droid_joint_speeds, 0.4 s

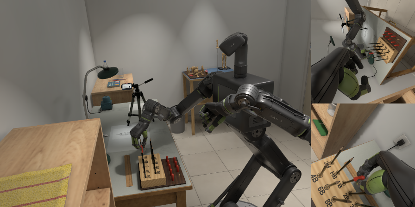R joints 46 20 -35 101 31 -92 23, 546 -102 179, -1 -1 -100, 95 30 -2, 5, tips 15 34 124, 23 54 125, 7 54 125, -10 43 56, -22 42 51. L joints 40 85 -7 122 127 -71 -81, 373 263 401, 65 -18 -74, 28 96 2, 10, tips 18 -29 106, 18 -64 108, 7 -44 74, -10 -40 66, -21 -39 60. Torso joints 412. Base. Camera 788 1033 837, -27 -90 -34, -94 32 -8

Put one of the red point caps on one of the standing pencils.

[-0.01, 0.00, -0.02, -0.01, -0.02, 0.01, 0.00, 1.00, 0.000, 0.000, 0.000, 0.000, 0.000, 0.000, 0.000, 0.000, 0.000, 0.000, 0.000, 0.000, 0.000, 0.000, 0.000, 0.00, 0.00, 0.00, 0.00, 0.00, 0.00, 0.00, 0.90, 0.000, 0.000, 0.000, 0.000, 0.000, 0.000, 0.000, 0.000, 0.000, 0.000, 0.000, 0.000, 0.000, 0.000, 0.000, 0.000, 0.000, 0.000, 0.000]
